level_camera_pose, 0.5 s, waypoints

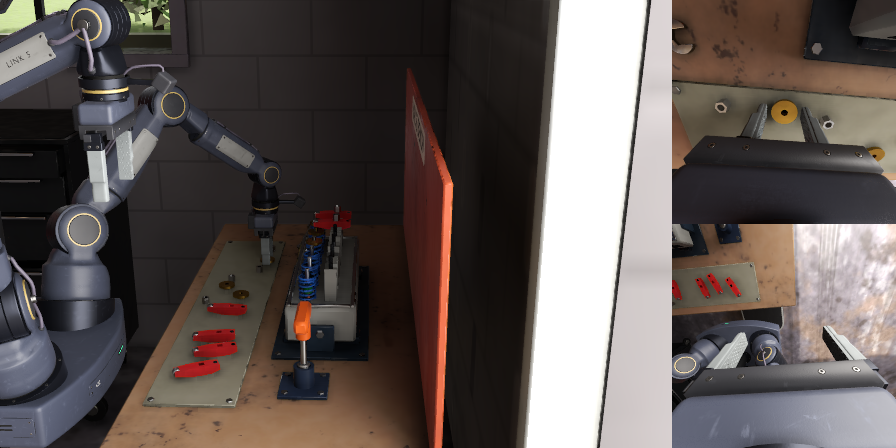R -322 301 1106, 0 100 0, -4 0 -100, 110. L -180 720 1913, 0 100 0, -4 0 -100, 48. Base. Camera 738, 0 32 95, 100 1 0
R419575526500600500496500400110 L455680728500600500496500400048 B500500500

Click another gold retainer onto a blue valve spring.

R419575527500600500496500400110 L455678728500600500496500400000
